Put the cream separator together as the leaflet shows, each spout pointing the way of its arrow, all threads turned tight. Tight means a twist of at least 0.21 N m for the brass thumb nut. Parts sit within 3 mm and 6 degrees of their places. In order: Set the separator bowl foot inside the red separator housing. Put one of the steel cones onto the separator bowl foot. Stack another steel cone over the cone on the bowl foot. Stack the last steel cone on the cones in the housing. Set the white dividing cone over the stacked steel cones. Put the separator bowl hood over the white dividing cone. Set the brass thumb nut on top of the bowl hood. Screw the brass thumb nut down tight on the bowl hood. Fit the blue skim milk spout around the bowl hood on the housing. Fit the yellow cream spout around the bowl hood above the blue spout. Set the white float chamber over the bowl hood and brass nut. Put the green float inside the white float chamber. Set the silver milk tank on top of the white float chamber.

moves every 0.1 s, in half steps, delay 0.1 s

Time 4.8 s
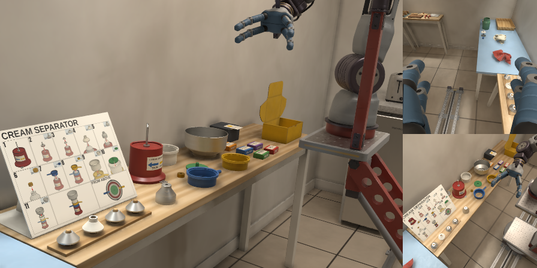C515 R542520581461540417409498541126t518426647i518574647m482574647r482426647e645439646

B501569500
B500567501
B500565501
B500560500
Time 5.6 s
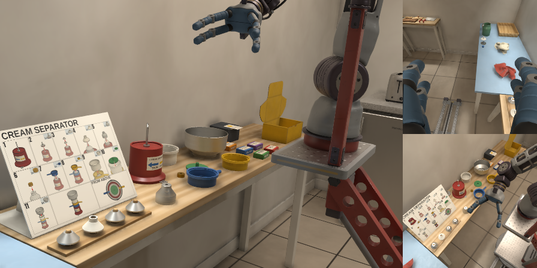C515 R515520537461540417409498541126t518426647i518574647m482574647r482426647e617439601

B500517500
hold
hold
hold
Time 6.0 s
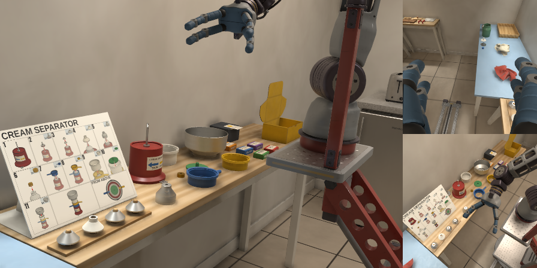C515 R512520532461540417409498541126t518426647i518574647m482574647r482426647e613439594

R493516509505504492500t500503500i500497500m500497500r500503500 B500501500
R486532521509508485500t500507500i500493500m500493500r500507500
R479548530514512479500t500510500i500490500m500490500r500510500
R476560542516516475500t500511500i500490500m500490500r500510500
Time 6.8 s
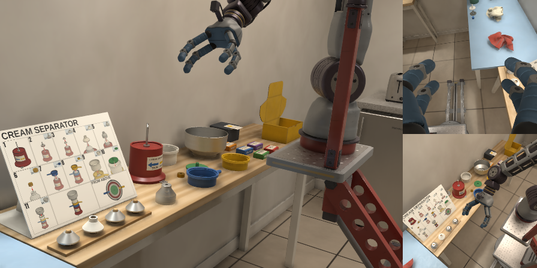C515 R505538546462563433419512557100t518443647i518559647m482559647r482441647e603439593

R470560566522526478500t500506502i500480501m500480501r500520501
R470556570522528480500t500499500i500499500m500499500r500501500
R470552576521530484500t500502499i500501499m500501499r500499499
R467552578521530486500i500509499m500509499r500491499
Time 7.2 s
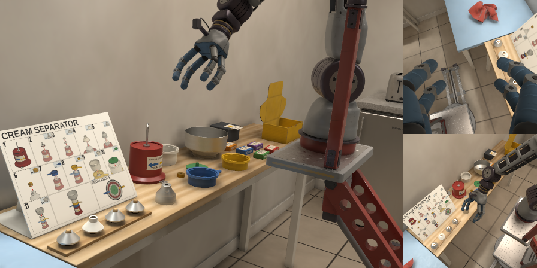C515 R498551561462578451434514574089t518444648i518549648m482549648r482451648e594439593

R465550581521530488500t500501499
R463548585521532490500
R462546589521534492500i500501500m500501500r500499500
R460544591518534496500
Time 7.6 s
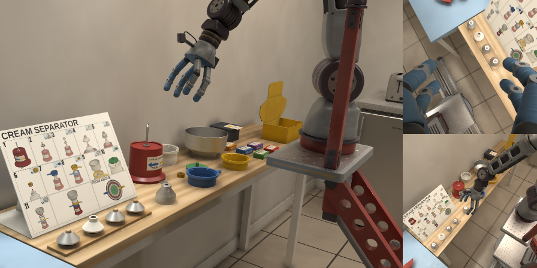C515 R491562580460587472453507588096t518444646i518556647m482556647r482444647e584440594

R456540593518534500500
R456536593518534504500
R454534592516534505500
R450532592513532509500
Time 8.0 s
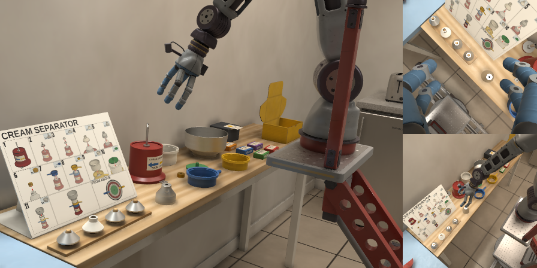C515 R481570600456589493476496597095t518445646i518556647m482556647r482444647e573442596

R448530594513532513500
R450528590511530515500
R462522567507524513500
R474514542503514510500
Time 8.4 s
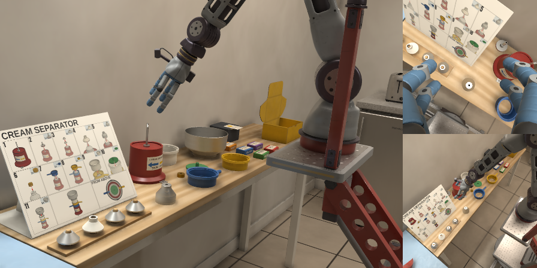C515 R471576619449585510499488599095t518445646i518556647m482556647r482444647e561447601

R482508529501508510500
R482510529501508510500
R482510529499508510500
R481510531499510510500
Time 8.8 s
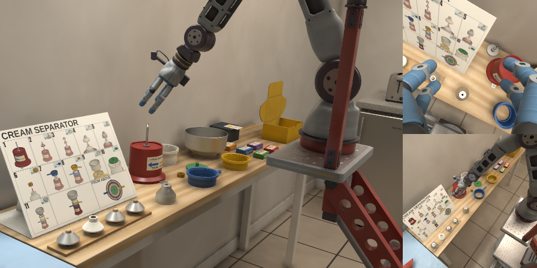C515 R466578626444582515507486599095t518445646i518556647m482556647r482444647e556449603

R470516546499514514500
R456524569498520522500
R449530584498524528500
R451530586495524532500
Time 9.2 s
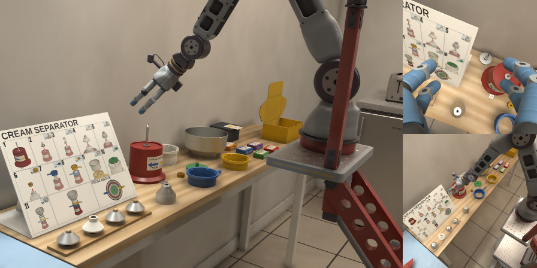C515 R458582637437575521520490597095t518445646i518556647m482556647r482444647e548454608

R458534591495524532500
R462538595497524530500
R461550587500520522500
R454564574501516512500
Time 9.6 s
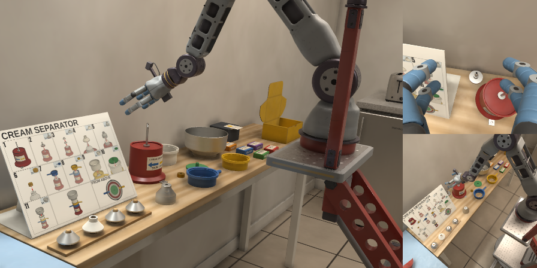C515 R449589657427561531538499593095t518445646i518556647m482556647r482444647e536465619

R449576560501514506500
R448584548502512502500
R445590533500512500500
R444594521500510500500
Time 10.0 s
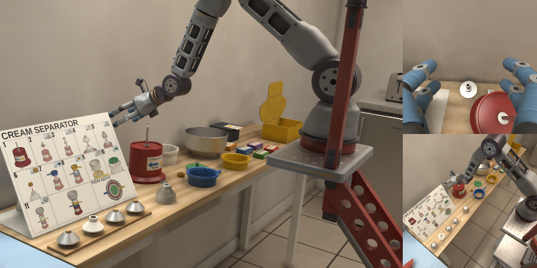C515 R438605669428558538546500589095t518445646i518556647m482556647r482444647e523481628

R453580508500508500500
R468556501500506500500
R480532496
R488522497502502500500
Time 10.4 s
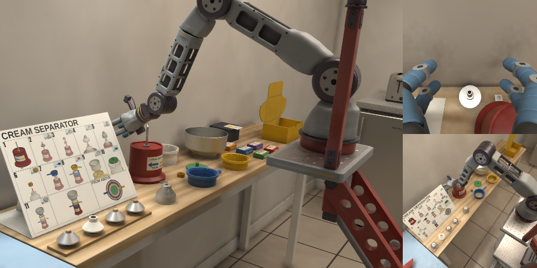C515 R429620671430558542551500586095t518445646i518556647m482556647r482444647e513498629

R494512499
R496504500
hold
hold
R497506490t500499500i500501500m500501500r500499500
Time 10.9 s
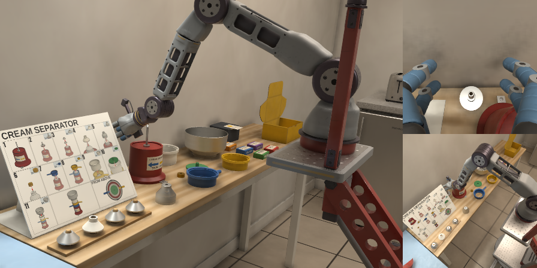C515 R428622671430557543552500586095t518445646i518556647m482556647r482444647e511501629

R490514479t500495500i500504500m500504500r500496500
R486524479t500492500i500508500m500508500r500492500
R487528485t500490500i500510500m500510500r500490500
R489530489t500489500i500511500m500511500r500489500
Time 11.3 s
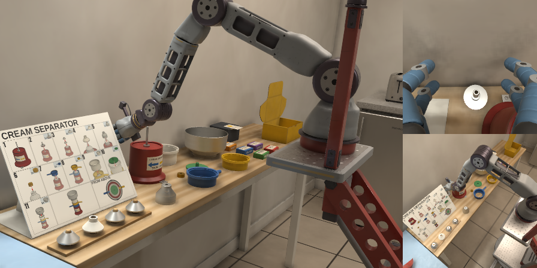C515 R426625668430558543552500586103t518440647i518560647m482560647r482440647e509504627

R491534491t500492501i500511500m500511500r500489500
R494538496
R496544498t500496500
R498546500
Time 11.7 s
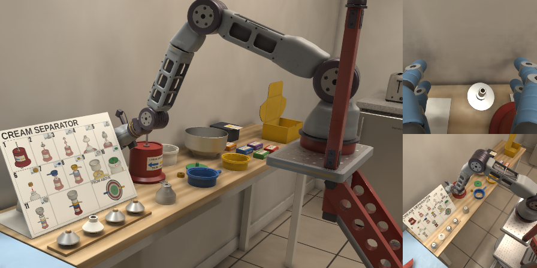C515 R424633666430557543552499586126t518429647i518574647m482574647r482426647e506510626

R498550500
R500552498
R500552498
R500546498
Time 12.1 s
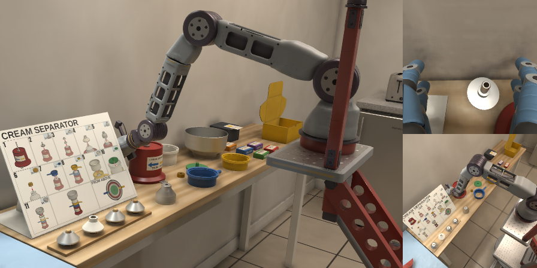C515 R424643666430557543552499586126t518426647i518574647m482574647r482426647e503520627

R500540500
R500534500
R500526502
R500516500
